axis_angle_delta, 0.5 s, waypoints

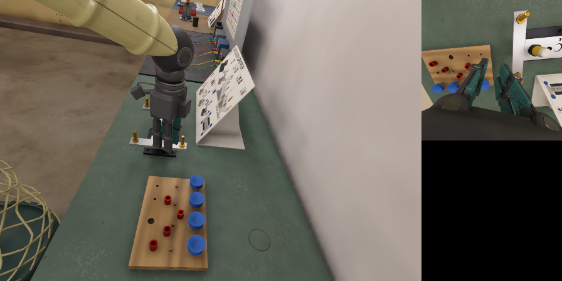R 772 -134 1013, 0 0 -100, 46 89 0, 25. Camera 762 -584 1390, 21 75 -62, 98 -13 17

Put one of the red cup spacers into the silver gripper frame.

position: 1.0 -8.5 -6.0; rotation: -0.98 0.09 -0.17 0.2
